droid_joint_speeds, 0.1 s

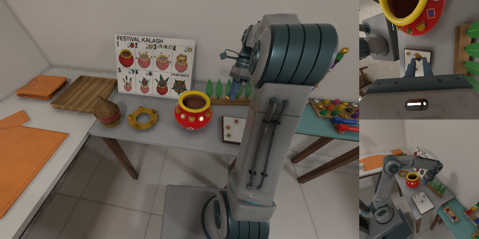R joints -1 22 -13 89 11 94 -103, 486 -36 146, -39 18 -90, 92 3 -39, 18. Torso joints 311. Base. Camera 0 155 557, 64 4 -77, 6 -100 0

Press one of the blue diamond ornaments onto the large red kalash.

[0.12, 0.17, 0.41, -0.39, 0.14, 0.16, -1.24, 0.89, 0.000, 0.000, 0.000, 0.00]
